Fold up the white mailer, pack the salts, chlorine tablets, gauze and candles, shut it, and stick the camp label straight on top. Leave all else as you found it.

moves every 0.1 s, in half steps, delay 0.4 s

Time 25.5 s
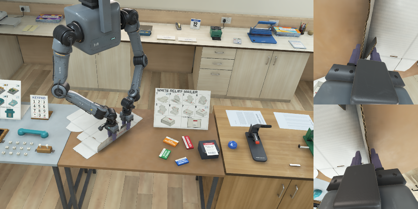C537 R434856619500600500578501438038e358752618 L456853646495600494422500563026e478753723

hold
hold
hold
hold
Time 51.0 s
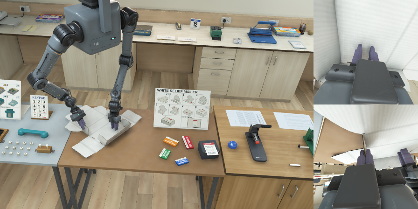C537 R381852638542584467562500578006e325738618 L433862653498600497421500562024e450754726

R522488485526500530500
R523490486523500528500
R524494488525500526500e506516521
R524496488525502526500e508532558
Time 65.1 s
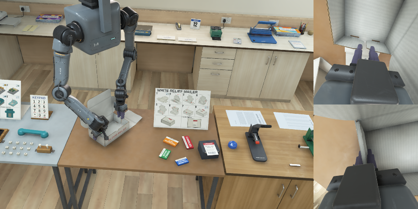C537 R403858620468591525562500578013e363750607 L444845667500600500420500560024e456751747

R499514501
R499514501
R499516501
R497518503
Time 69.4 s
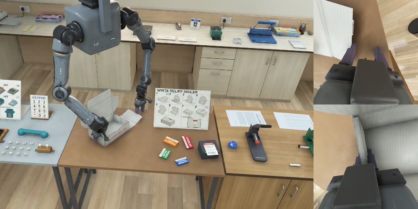C537 R404861620470592524562500578014e364750607 L478861703491599488561515578059e492736764

L477482472467500526500
L468478464475500518500
L460476458486500511500
L456472454494500505500
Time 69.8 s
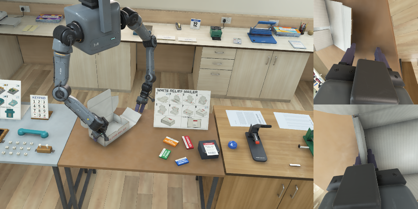C537 R404861620470592524562500578014e364750607 L476858700471588462555547569059e494733767

L455466455e484502509
L453466456
L453470456
L453474456
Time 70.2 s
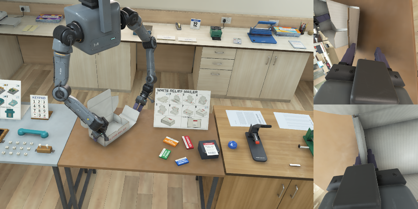C537 R404861620470592524562500578014e364750607 L469853692457571444544570556059e493735765

L452480458
L452488460
L454496463
L457504469
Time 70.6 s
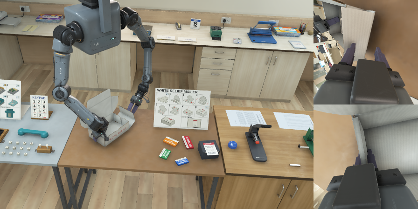C537 R404861620470592523561500579014e364750607 L459845681457570443543571555060e490735766

L461508473
L469512479504502499500
L476516484507504502500
L481520488510506502500
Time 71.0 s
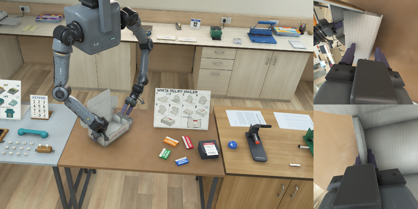C537 R404861620470592523561500579014e364750607 L449842672457570443543571555060e486739764

L483524494513508499500
L489532500520510498500
L493536507528512498500
L500532511538514494500
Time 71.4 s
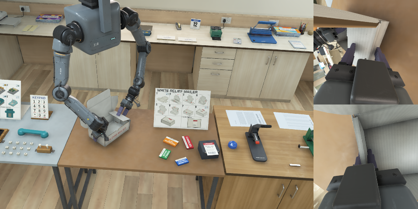C537 R404861620470592523562500579014e364750607 L442844666455571445544570556060e483743759

L505526517551514490500
L508520517561512486500
L507514513566510482500
L505512506564506478500
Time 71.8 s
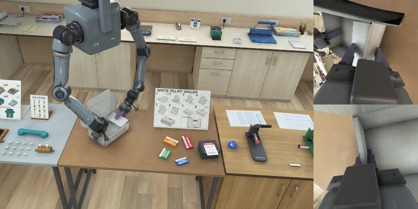C537 R404861620470592523562500579014e364750607 L439850665452578459548562562060e483746750

L501512499557504476500
L499506499536502483500
hold
L503500506504500499500
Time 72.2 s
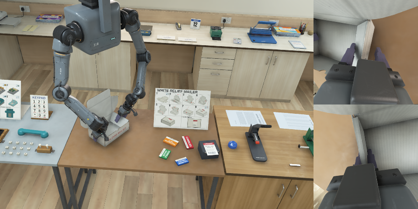C537 R404861620470592523562500579014e364750607 L440855668457590495558532575060e483751731

hold
hold
L503502503500500500460
L504506504500500500460
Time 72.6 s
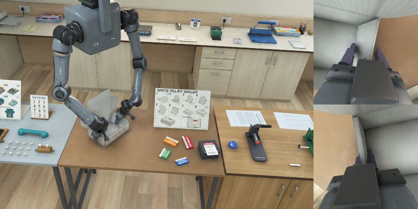C537 R404861620470592524562500579014e364750607 L440856668470592526561498579060e477752712

L505508506500500500460
L507510504
L507510504501500499460
L505506509501500499460
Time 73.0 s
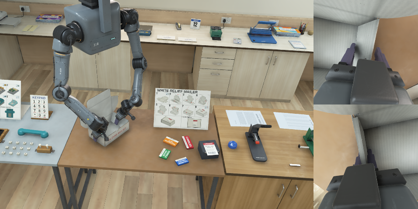C537 R404861620470592524562500579014e364750607 L440856668470591527561497579060e477752712

hold
hold
hold
hold
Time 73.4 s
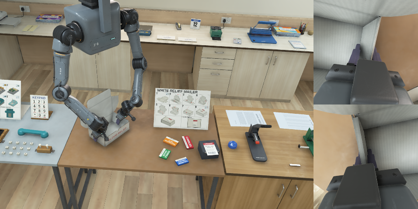C537 R404861620470592524562500578014e364750607 L441858667469592526561498579027e477752711

L499500501503498497493
hold
L500502500
L500506500
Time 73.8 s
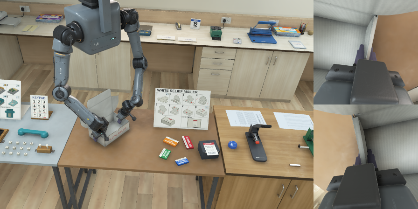C537 R404861620470592524562500578014e364750607 L442858668469592526562499579014e478752712

L501510499
L501514499503500497500
L501520499
L501524499
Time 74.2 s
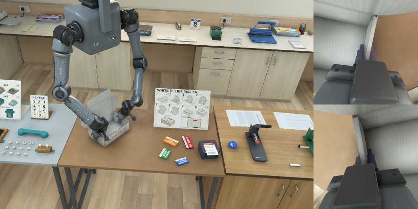C537 R404861620470592524562500578014e364750607 L442858669469592526561499579012e478752712

L501528499
L501528499
L501530499
hold
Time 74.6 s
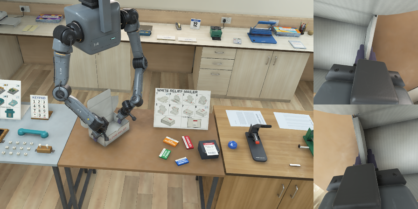C537 R404861620470592524562500578014e364750607 L442859669469592525562499579013e477752712

R499500499500500500500 L499500499500500500500
hold
R499500499 L499500499
hold
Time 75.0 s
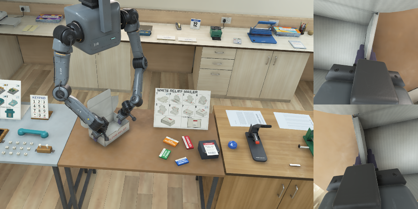C537 R404861620470592524562500578014e364750607 L442860668471592524562499579013e477752712

hold
R500504500 L500504500
R499508501 L500508500
R499508501
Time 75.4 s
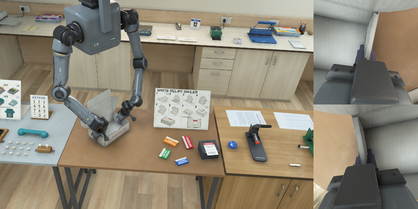C537 R404861620470593523562500579014e363750606 L442860668470593524562499579012e478752712

hold
hold
L500502500
L500500500
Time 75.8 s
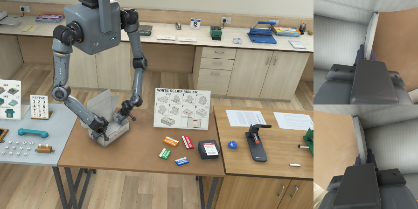C537 R404861620471593523562500579014e363750606 L442860668471593524562500579012e478752712

L500498500
hold
hold
L500500500500500500500
hold
hold
L500500500500500500509
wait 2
L500504500
L500510500
L499514501
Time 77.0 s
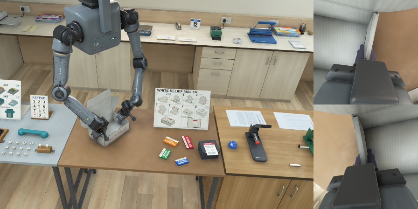C537 R404861619471593523562500579014e363750606 L442860668471593523562499579012e478752713

L499518501
L499520501
L497522503
hold
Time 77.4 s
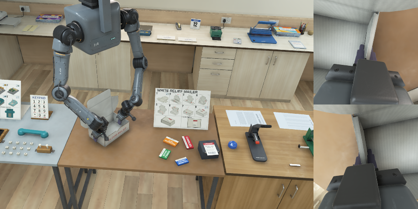C537 R404861620471593523562500579014e363750606 L442860668471593523562500579014e478752713

L497518503505498506500
hold
hold
R499506501503500503540 L497514503505498506536
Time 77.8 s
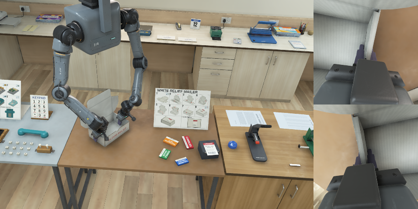C537 R404861620471593522562500579014e363750606 L442861668473594522562500578014e478752713

R499504501503500503540 L497510503504498504500
R499502501501500501540 L499508501
R499502501501500501540 L499504501503500503500
R499500501501500501540 L499502501501500501500
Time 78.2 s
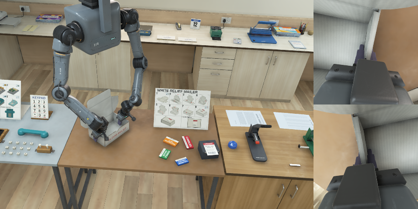C537 R404861620471593522562500579014e363750606 L442861668473594522562500578014e478752713

R499496501500500503540 L499496501
R500476500499500501538 L499474501504498502500
R503452497496498496500 L499452501503498497500
R506436492490498490500 L504436499496500490500
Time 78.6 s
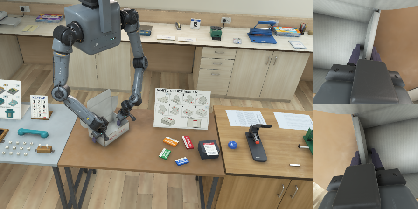C537 R404861620471593522562500579041e363750606 L442861667474594521562500578041e478752714

R510428490486500483500 L509426495488500484500
R514420489482500475500e420472491 L516418491482500478500
R510420482481504474500e414462485 L521416494479500475500
R473448457486526483500e416454481 L540428525482498487500
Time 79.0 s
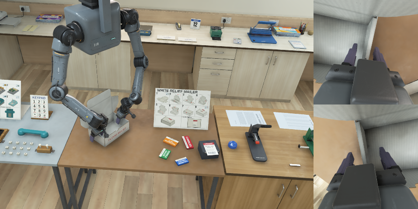C537 R405853619473594520561501579086e359749606 L442853667475595521561499579050e479752716

R437480433492548494500 L561444561487496498500
R420494424494558497500 L570450577490498504500e556452606
R417494421494562497500 L570450577491498505500
R415494418494562500500 L570450577491498505500
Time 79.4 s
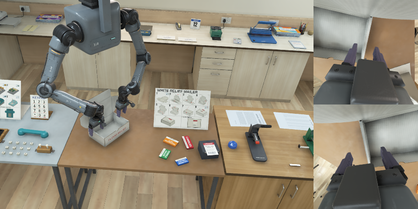C537 R406836615490599508565501576086e342743603 L446835666490599507561501579050e484751728

R419494420494560500500e446450496 L571450578489498505500
R417496421494560500500e450452500 L571450578489496505500
R416496423494560500500e458454499 L569450578491496505500
R416494417494560500500e465458500 L569450575490498504500
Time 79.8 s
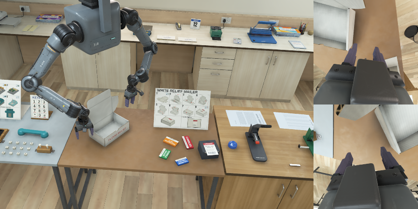C537 R388834598495600506592502540086e325731600 L461823682488599499559508580050e496740750

R417494418494560500500 L566454570490498504500
R416496423494560500500 L541470544493498504500
R421496426494554500500
R449496452494534500500 L497502500
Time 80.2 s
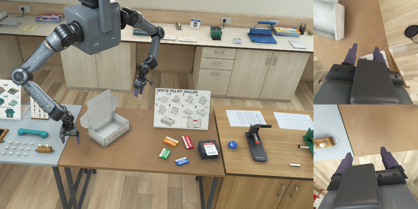C537 R372833583497600504600503500086e314720599 L475814697484598492557516581050e508718771

hold
R503502503500500500500
L500500500
hold
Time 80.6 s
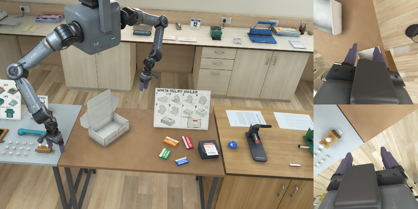C537 R354832565499600501590501456086e309713599 L484807707482597486556521580050e514699779

hold
R503502500
hold
R503500500
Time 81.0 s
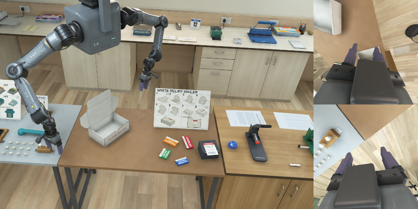C537 R352832563500600500587500451086e308713600 L484807707482597486555521580050e514699779

hold
hold
hold
B500500502
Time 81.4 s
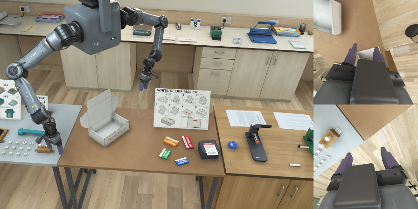C537 R352832563499600500587501451086e308713599 L484807707482597486555521580050e514699779

B500500506
B501500513
B501500520
B501500527
B502499533
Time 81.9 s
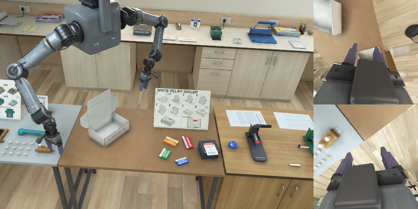C537 R353832563499600500588501452086e309713599 L484807707482597486555521581050e513699780

B502499539
B503499545
B503500551
B503500556
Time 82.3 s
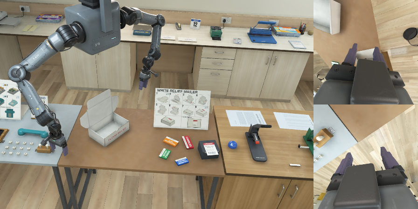C537 R362832559499600500591501458086e314713593 L482807712483597485549521584050e508699785

B503499560
B504499565
B504499569
B504499572
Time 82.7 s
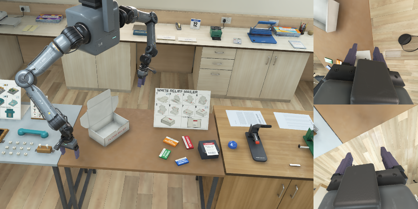C537 R382832552499600500596500472086e328713580 L479807722486597483536521591050e494699797

B504499575
B504499578
R500500500 B504499580
B505499581
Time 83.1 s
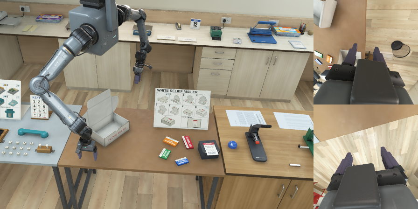C537 R407832549499600500599501489086e352713565 L472807732489597480520521596050e471699811

B505499581
B504500582
B504500581
B505499580
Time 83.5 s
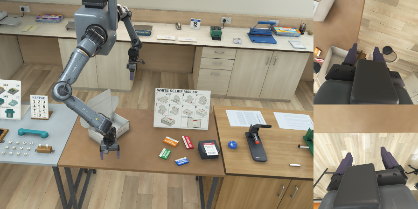C537 R445832551499600500599501517086e383713553 L457807746495597478493521597050e440699820

B505499579
B504499577
B504499574
B504499571
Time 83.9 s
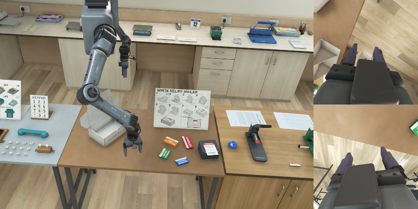C537 R478832564500600500591501541086e418713550 L441807755500597478469521593050e405699822

B504499567
B503499563
B503500558
B503500554
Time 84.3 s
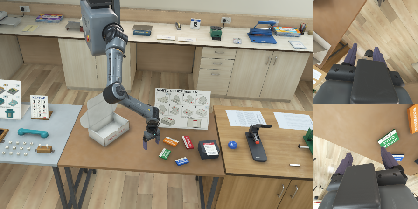C537 R503832580500600499581501559086e452713554 L427807759505597478450521584050e374699816

B503499548
B502499542
B502499536
B502500530
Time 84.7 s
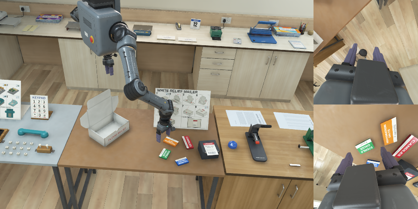C537 R525832601500600499566501575086e478713564 L412807760510597480433521571050e349699805

B501500524
B501500517
B500500510
hold
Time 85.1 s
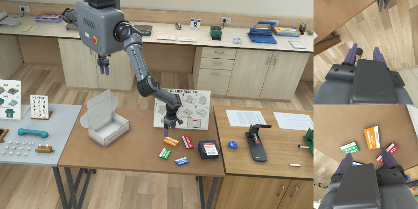C537 R535832616500600499556501583086e494713574 L403807759512597481425521562050e334699795

hold
hold
hold
hold
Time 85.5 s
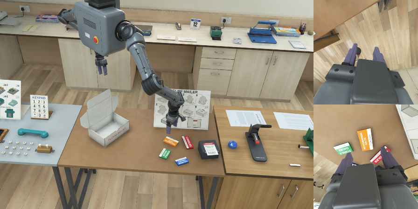C537 R538832622500600499552501586086e500713578 L399807758513597482422521558050e328699791

R500502500 L500502500
R500512500e500512500 L500512500e500512500
R500528500e500528500 L500528500e500528500
R500538500e500538500 L499538499e500538500
R500536500e501536499 L500536500e499536501
R500524500e500526497 L500524500e499526501
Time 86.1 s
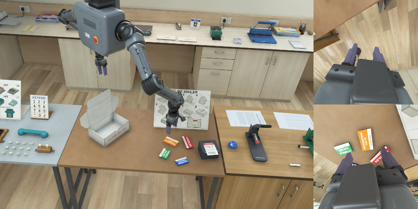C537 R538832621500600499552501586086e500713578 L399807758513597482422521559050e328699791

R500510500
hold
hold
hold
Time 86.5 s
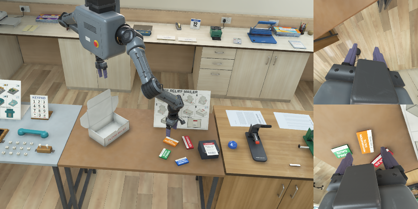C537 R538839621500600499552500586086e500721579 L399815758513597482422521559050e328707790

hold
R501532499
R506564497500498500500
R503570500
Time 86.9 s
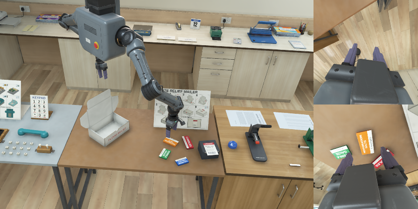C537 R538841621500600499552501586086e500722578 L399816758513597482422521559050e328708791

R504562499501498499500
R503552497
R500542500500500500500
R500532500
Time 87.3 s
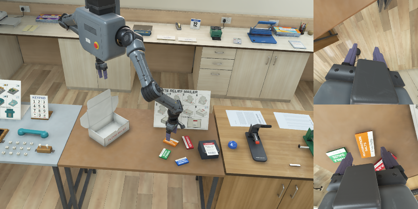C537 R539848621500600499551501586086e500727582 L399816758513597482422521559050e328708791

R501524501
R500512500
hold
hold
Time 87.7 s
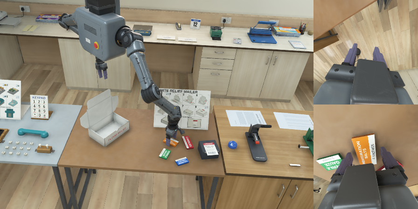C537 R539860621500600500551500586086e499735588 L399816758513597482422521559050e328708791

hold
hold
hold
R501500499
hold
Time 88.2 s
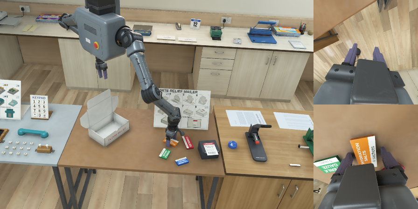C537 R539863621500600500551500586086e499737590 L399816758513597482422521559050e328708791

hold
hold
R500500500500500500465
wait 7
R499500499500500500493
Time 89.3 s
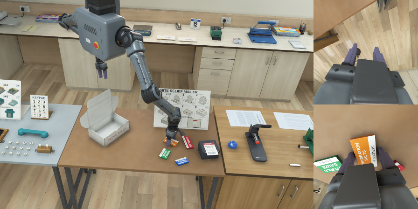C537 R539863621500600500551500586075e499737590 L399816758513597482422521559050e328708791

hold
R500500500
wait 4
R492448500
R479398502e492432434
R452396501500502500500
R419416508
